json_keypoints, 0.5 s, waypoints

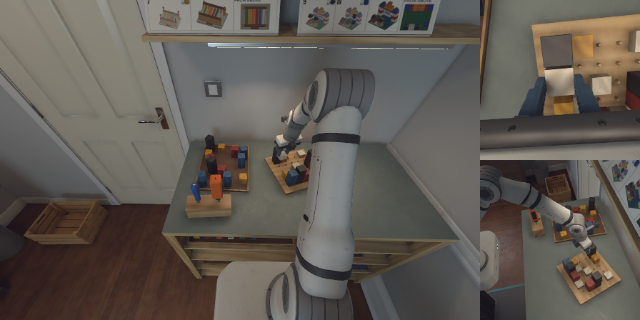R 656 -54 130, 18 6 -98, 33 -95 0, 36. Base. Camera 4 151 755, 69 1 -72, 1 -100 0
{"arm": {"points": [633.6, -61.4, 247.9, 646.5, -27.9, 130.1, 664.7, -80.7, 130.3]}, "base": [0.0, 0.0, 0.000]}

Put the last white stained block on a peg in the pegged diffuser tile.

{"arm": {"points": [635.0, -61.4, 209.0, 649.3, -31.7, 91.1, 665.0, -77.1, 91.3]}, "base": [0.1, 0.0, 0.000]}
